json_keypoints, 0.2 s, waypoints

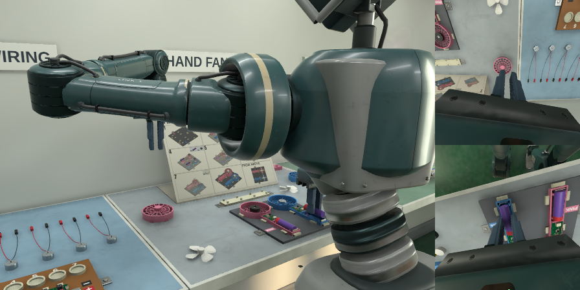R 283 -101 44, 0 0 -100, -26 97 0, 17. L 380 328 232, 1 0 -100, 0 100 0, 12. Base. Camera -486 440 417, 93 -30 -21, -31 -95 1
{"right": {"points": [283.8, -101.2, 163.8, 288.2, -118.6, 43.8, 278.6, -83.2, 43.9]}, "left": {"points": [379.2, 327.7, 352.2, 380.0, 343.5, 232.2, 380.0, 311.9, 232.2]}, "base": [0.0, 0.0, 0.000]}

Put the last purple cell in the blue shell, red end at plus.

{"right": {"points": [283.7, -102.0, 155.1, 287.7, -117.5, 35.0, 279.1, -85.7, 35.2]}, "base": [-0.1, 0.1, 0.000]}
